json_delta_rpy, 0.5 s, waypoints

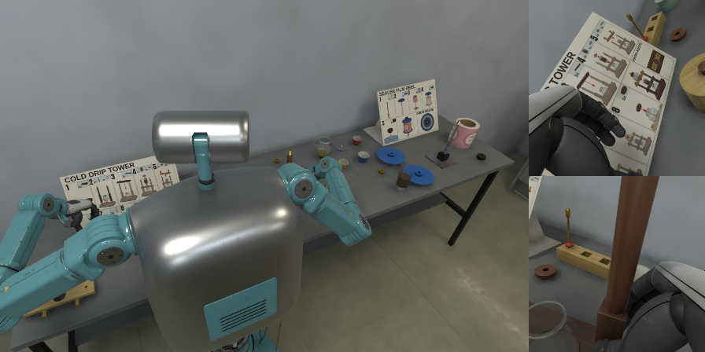R 351 -393 144, -5 54 -84, 99 13 2, 21, tips 15 27 124, 21 63 125, 3 64 126. L 403 340 222, 1 0 -100, -76 65 -1, 45, tips 15 -17 125, 21 -77 126, 4 -77 125. Base. Camera -526 133 1104, 68 -33 -65, -42 -91 2

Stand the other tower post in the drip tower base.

{"right": {"position": {"x": 0.6, "y": 0.3, "z": -8.3}, "rotation": {"roll": -0.1, "pitch": -0.1, "yaw": -0.7}, "grip": 0.06, "thumb": {"thumb_x": -0.1, "thumb_y": 14.5, "thumb_z": -3.9}, "index": {"index_x": -0.4, "index_y": -9.6, "index_z": -3.0}, "middle": {"middle_x": 0.4, "middle_y": -5.6, "middle_z": -2.0}}, "left": {"position": {"x": 0.0, "y": 0.0, "z": -0.1}, "thumb": {"thumb_x": 0.1, "thumb_y": -0.1, "thumb_z": 0.0}, "index": {"index_x": 0.0, "index_y": -0.1, "index_z": 0.0}, "middle": {"middle_x": 0.0, "middle_y": -0.1, "middle_z": 0.0}}, "base": {"forward": 0.0, "left": -0.1, "turn_left": 0.0}}
